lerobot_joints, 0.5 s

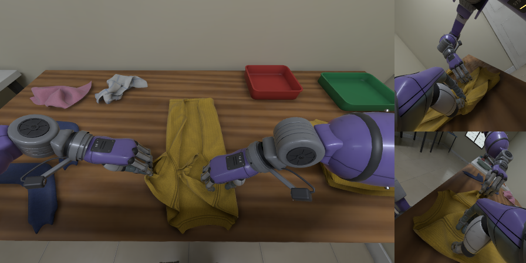R joints 103 60 -95 135 79 -43 -18, 326 -62 21, 0 5 -100, 0 100 5, 26, tips 15 26 124, 21 67 126, 4 67 125, -12 68 122. L joints 106 79 -100 123 142 -39 -87, 352 138 57, 0 -42 -91, 0 91 -42, 0, tips 16 -50 120, 22 -61 127, 4 -49 123, -13 -49 121. Torso joints 343. Base. Head 0 52. Camera 185 0 436, 62 0 -78, 0 -100 0
{"right_j1.pos": 102.9, "right_j2.pos": 59.6, "right_j3.pos": -95.3, "right_j4.pos": 135.0, "right_j5.pos": 78.7, "right_j6.pos": -43.1, "right_j7.pos": -18.2, "right_grip.pos": 27, "right_thumb_x.pos": 15.0, "right_thumb_y.pos": 26.4, "right_thumb_z.pos": 124.2, "right_index_x.pos": 21.0, "right_index_y.pos": 67.2, "right_index_z.pos": 125.6, "right_middle_x.pos": 4.0, "right_middle_y.pos": 67.1, "right_middle_z.pos": 125.0, "right_ring_x.pos": -12.3, "right_ring_y.pos": 68.1, "right_ring_z.pos": 121.8, "left_j1.pos": 106.3, "left_j2.pos": 78.8, "left_j3.pos": -100.4, "left_j4.pos": 123.0, "left_j5.pos": 141.6, "left_j6.pos": -39.1, "left_j7.pos": -87.2, "left_grip.pos": 0, "left_thumb_x.pos": 16.4, "left_thumb_y.pos": -49.8, "left_thumb_z.pos": 119.8, "left_index_x.pos": 21.6, "left_index_y.pos": -61.4, "left_index_z.pos": 126.8, "left_middle_x.pos": 3.6, "left_middle_y.pos": -49.4, "left_middle_z.pos": 122.9, "left_ring_x.pos": -12.5, "left_ring_y.pos": -49.4, "left_ring_z.pos": 121.5, "t1.pos": 343.0, "forward.pos": 0.0, "left.pos": 0.0, "turn_left.pos": 0.0, "pan.pos": 0.0, "tilt.pos": 51.7}

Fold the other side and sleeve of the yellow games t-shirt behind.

{"right_j1.pos": 104.5, "right_j2.pos": 61.5, "right_j3.pos": -93.4, "right_j4.pos": 136.8, "right_j5.pos": 81.9, "right_j6.pos": -43.8, "right_j7.pos": -18.2, "right_grip.pos": 30, "right_thumb_x.pos": 15.0, "right_thumb_y.pos": 25.4, "right_thumb_z.pos": 125.2, "right_index_x.pos": 21.0, "right_index_y.pos": 68.2, "right_index_z.pos": 125.6, "right_middle_x.pos": 4.0, "right_middle_y.pos": 69.0, "right_middle_z.pos": 125.1, "right_ring_x.pos": -12.3, "right_ring_y.pos": 69.1, "right_ring_z.pos": 121.8, "left_j1.pos": 109.6, "left_j2.pos": 78.1, "left_j3.pos": -99.9, "left_j4.pos": 126.1, "left_j5.pos": 136.0, "left_j6.pos": -38.3, "left_j7.pos": -78.0, "left_grip.pos": 0, "left_thumb_x.pos": 20.9, "left_thumb_y.pos": -78.6, "left_thumb_z.pos": 100.7, "left_index_x.pos": 19.5, "left_index_y.pos": -29.3, "left_index_z.pos": 111.7, "left_middle_x.pos": 4.9, "left_middle_y.pos": -41.8, "left_middle_z.pos": 118.3, "left_ring_x.pos": -12.5, "left_ring_y.pos": -49.4, "left_ring_z.pos": 121.5, "t1.pos": 343.1, "forward.pos": 0.2, "left.pos": 0.1, "turn_left.pos": 0.0, "pan.pos": -0.1, "tilt.pos": 51.7}
